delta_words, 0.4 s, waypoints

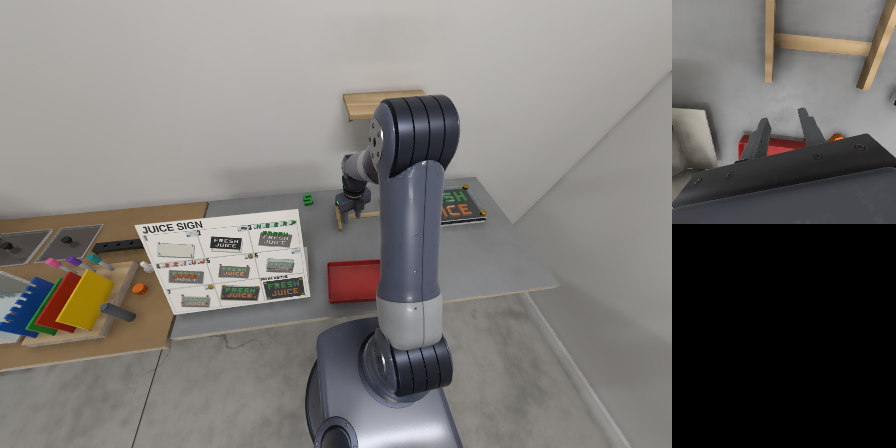R 57 621 512, 0 100 0, 87 0 48, 42. Base. Head -8 52. Camera 749, 0 79 61, 100 0 0

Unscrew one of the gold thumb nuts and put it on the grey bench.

R right 1 down 13 tipaway 0 B500500500 E500500
